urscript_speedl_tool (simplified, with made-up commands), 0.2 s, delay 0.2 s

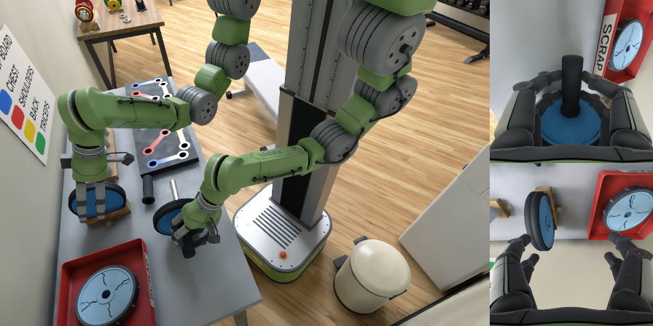R -399 537 369, -35 93 -14, 37 0 -93, 118, tips 18 -69 147, 18 65 147, -18 65 147, -18 -65 147. L -171 650 305, -47 87 -17, -80 -50 -32, 23, tips 18 20 145, 18 -19 145, -18 -20 145, -18 20 145. Base. Camera 731, -2 75 66, 100 3 0

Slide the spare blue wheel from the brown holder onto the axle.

right: speedl(in_tool([0.024, -0.116, 0.029, 0.00, 0.00, 0.00]), a=5)
right: rq_move(76)
right: set_thumb([0.000, 0.045, 0.001])
right: set_index([0.000, -0.035, -0.001])
right: set_middle([0.000, -0.033, -0.001])
right: set_ring([0.000, 0.033, -0.001])
left: speedl(in_tool([0.000, 0.000, 0.000, 0.00, 0.00, 0.00]), a=5)
left: rq_move(238)
left: set_thumb([0.000, 0.000, 0.000])
left: set_index([0.000, 0.000, 0.000])
left: set_middle([0.000, 0.000, 0.000])
left: set_ring([0.000, 0.000, 0.000])
set_base([0.000, 0.000, 0.00])
